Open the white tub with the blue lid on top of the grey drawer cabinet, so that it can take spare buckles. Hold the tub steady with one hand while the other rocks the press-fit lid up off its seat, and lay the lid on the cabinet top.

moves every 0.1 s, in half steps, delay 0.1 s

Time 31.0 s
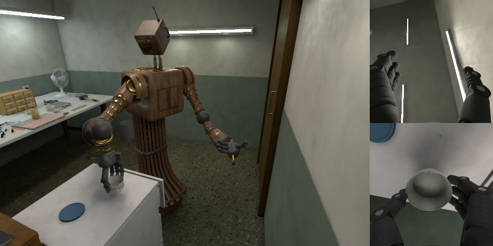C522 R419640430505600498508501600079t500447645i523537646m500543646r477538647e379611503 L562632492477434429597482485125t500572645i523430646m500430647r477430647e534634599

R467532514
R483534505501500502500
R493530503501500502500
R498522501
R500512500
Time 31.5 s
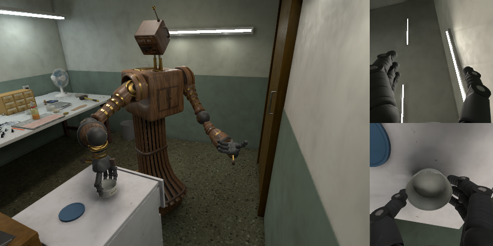C522 R411648434500600500508500600079t500447645i523537646m500543646r477538647e371609507 L563632492477434429597482485125t500572645i523430646m500430647r477430647e534634599

hold
hold
R500502500500502500500t500510501i500494500m500494500r500494500
R500502500500504500500t500503500i500498500m500498500r500498500
R500502500500504500500t500499500i500501500m500501500r500501500
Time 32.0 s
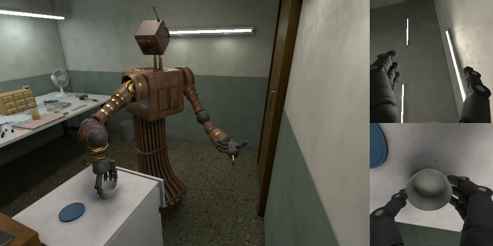C522 R411649433500600500509500600079t500447645i523537646m500543646r477538647e371609507 L563632492477434429597482485125t500572645i523430646m500430647r477430647e534634599

Rt500498500i500502500m500502500r500502500
Rt500497500i500504500m500504500r500504500
Rt500496500i500506500m500505500r500506500
Rt500489500i500519500m500513500r500518500
R501496502t500483500i500525500m500520500r500525500
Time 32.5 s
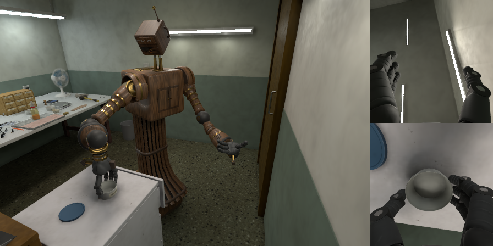C522 R411650433500600500511500599086t500443645i523541647m500547646r477542647e371610507 L563632492477434429597482485125t500572645i523430646m500430647r477430647e534635599

R501488502t500487501i500524500m500521500r500525500
R500476500t500495501i500516499r500516499
R500456500498500501500t500497500
R500438500
R499428503494500500500t500498499
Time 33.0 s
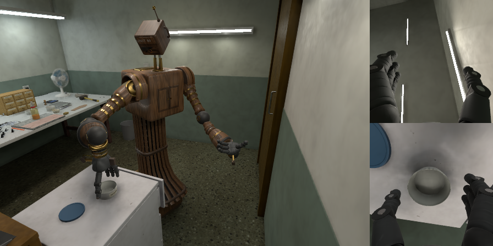C522 R411644433500600500511500599123t500429646i523569647m500570646r477570647e371608506 L563632492477434429597482485125t500572645i523430646m500430647r477430647e534635599

R499426503491500499500i500501500
R499438503492500501500
R501452502494500500500
R500468500496500502500
R500482500498500501500
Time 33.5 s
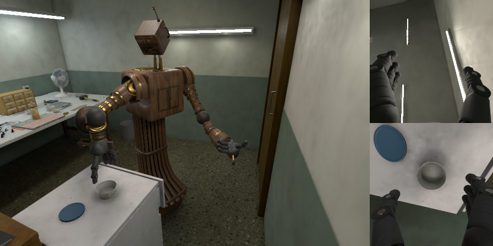C522 R411627434499600493511507599125t500428645i523571646m500571646r477570647e368600504 L563632492477434429597482485125t500572645i523430646m500430647r477430647e534634599

R500492500
hold
hold
hold
hold
